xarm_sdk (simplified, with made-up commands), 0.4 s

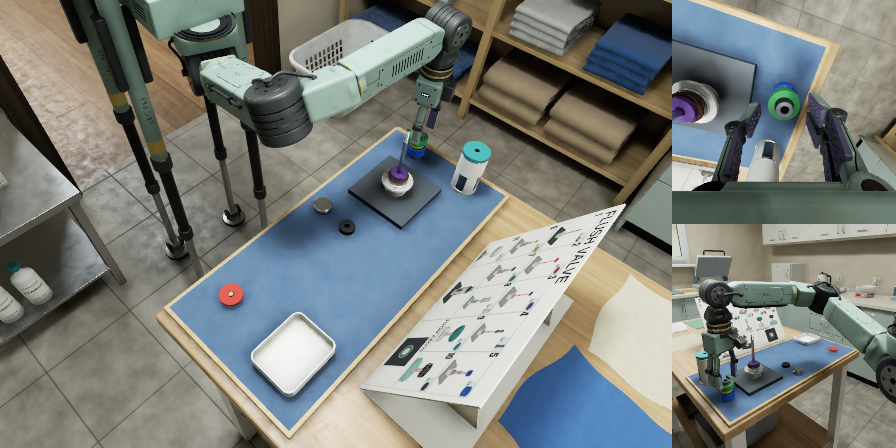R 594 307 97, 0 0 -100, -40 92 0, 59. Base. Camera 1074 -384 804, -44 41 -80, 64 77 5
arm.set_servo_cartesian([594.3, 307.0, 96.5, -179.9, 0.0, -156.4])
arm.set_gripper_position(418)
base.move(0.0, 0.0, 0.0)

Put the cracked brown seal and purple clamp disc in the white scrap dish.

arm.set_servo_cartesian([591.8, 283.2, 133.4, -179.8, 7.1, -158.2])
base.move(0.1, 0.0, 0.0)
